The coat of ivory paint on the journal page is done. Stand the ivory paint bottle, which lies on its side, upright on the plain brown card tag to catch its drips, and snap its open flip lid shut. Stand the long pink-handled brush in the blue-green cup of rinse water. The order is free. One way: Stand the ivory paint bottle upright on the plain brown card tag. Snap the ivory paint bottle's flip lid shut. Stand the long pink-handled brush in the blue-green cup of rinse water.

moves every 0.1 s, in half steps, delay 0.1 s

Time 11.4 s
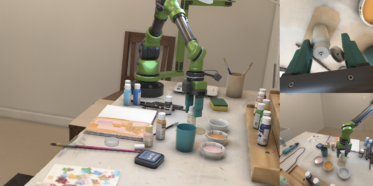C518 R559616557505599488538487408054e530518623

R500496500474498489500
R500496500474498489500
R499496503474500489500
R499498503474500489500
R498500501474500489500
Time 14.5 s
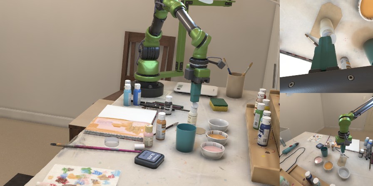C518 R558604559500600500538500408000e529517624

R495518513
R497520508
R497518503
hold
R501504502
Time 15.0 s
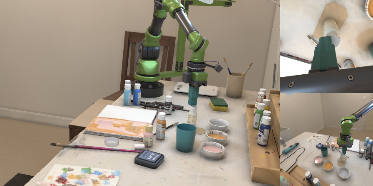C518 R557608561500600500538500407000e528517625

R500488500
R500470500
R500460500
R500462500
R500478500
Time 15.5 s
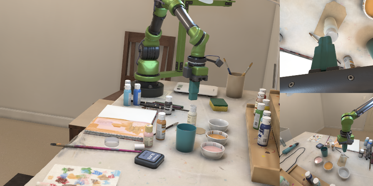C518 R557602561500600500538500407000e528515626

hold
hold
R477490486498504501519
R451482470495508504500
R428486456493510505500
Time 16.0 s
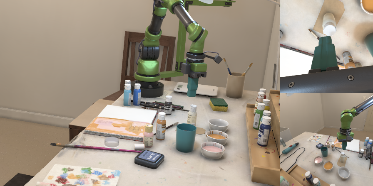C518 R554599559499600499536499407000e527515627

R416494448494512507500
R406502443492514507500
R406508443492514507500
R408512444491514506500e473518472
R408514444490514506500e471522471
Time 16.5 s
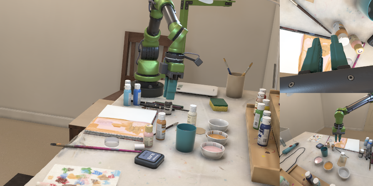C518 R531599545493599493525495403019e523517623

R406516445490514508500
R408518444492514507500
R409522446492514507500
R409522446491514506500
R409524446491514506500
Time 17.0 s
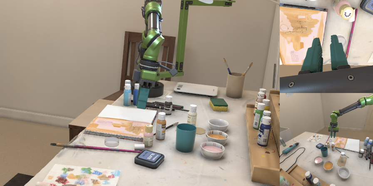C518 R506604530485598487512489401019e516525613

R411528446490514508500
R412534447490514508500
R414538449492514507500
R419546451492514507500
R430556455491512506500
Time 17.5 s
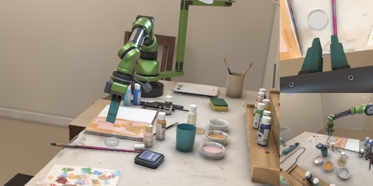C518 R482612516477596483500482402019e508541602

R451556470493508505500
R474546483495504504500
R492526490496502502500
hold
hold
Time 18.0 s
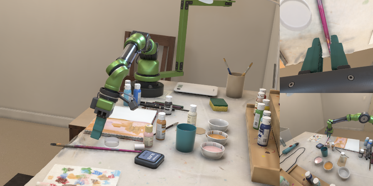C518 R472623510473594480495478403019e504556596

hold
hold
R497518497
R491534493
R489536494
R491528495
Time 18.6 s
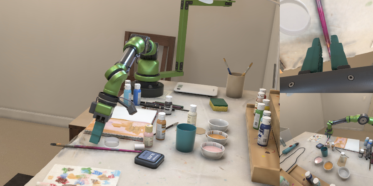C518 R471628509473594480495478403019e503559595

R494520496
R494512496
hold
R497508499
hold
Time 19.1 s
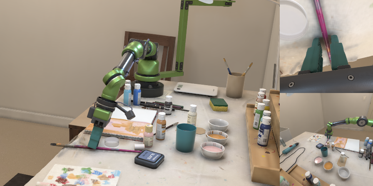C518 R470631508474594480495478403019e502564595

hold
R497508499500500500494
hold
hold
R497506499499500503495
hold
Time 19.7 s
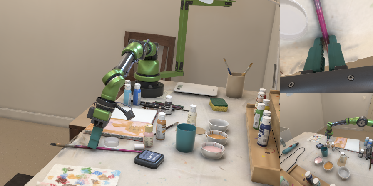C518 R470631508474595481495479402009e502564594

R499504498498500501497
hold
hold
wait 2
R501478502501500497500
R504450500500502494500
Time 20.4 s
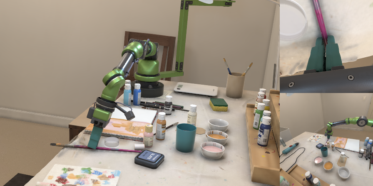C518 R470631508473594480495478403008e502564595

R517420500499502487500
R535412501500502483500
R550410501499502477500
R566418503499504472500
R577426503499504470500
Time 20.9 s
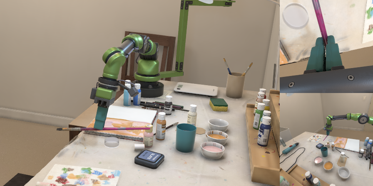C518 R477612508485597480490478403008e502558596

R586432504498504468500
R592440504497504467500
R597448504499504466500
R599452505498504464500
R601454504498506464500
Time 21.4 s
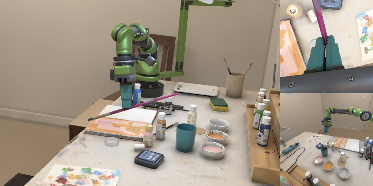C518 R500594509514597478480481404008e505552598

R604458505498506464500
R604462505498504464500
R603462503498504464500e502468516
R603464503499504466500
R604466505497504467500
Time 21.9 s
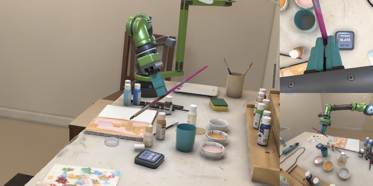C518 R528583511544586475471488405008e507541602

R607470504497504467500
R605478503498504468500
R598488503499504472500
R578500505499504481500
R554510504499502487500
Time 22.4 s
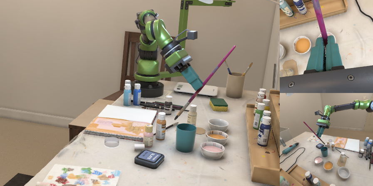C518 R556576512566570472465496407008e511536605

R529510501
R508504499
hold
hold
hold
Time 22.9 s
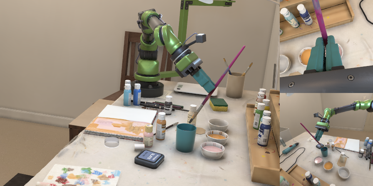C518 R564578512569566471464498407008e512535605

hold
R494522502
R488544503
R484556504
R484558504
R484558504
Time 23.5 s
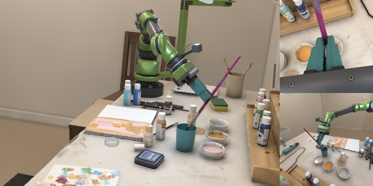C518 R561587513569566471464498407008e510536605

R487554505
R488540503
R492528501e485510495
R496520502
R496516502
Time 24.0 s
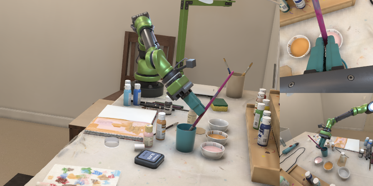C518 R558598513569566471464498407008e506539604

R498510501
hold
R500500500
hold
R500500500500500500526
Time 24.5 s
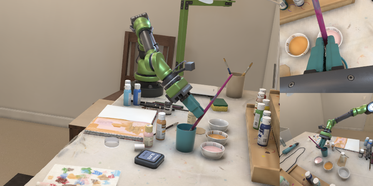C518 R558600513569566471463498407008e505540603

R500500500
hold
hold
hold
hold
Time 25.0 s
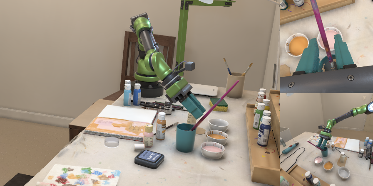C518 R558600513569566471463498407034e505540603

hold
hold
R487484505500500500540
R474466511500500500540
R463448515500500500540
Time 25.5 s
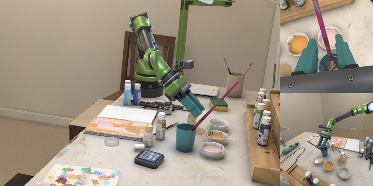C518 R556598514569566471463498407034e504539604

R456438518500500500540
R452436520500500500540
R456440518500500500530
R465452514
R476468510
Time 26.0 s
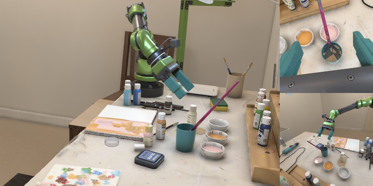C518 R544582519569566471463497407094e500530611

R487484505
hold
hold
hold
hold
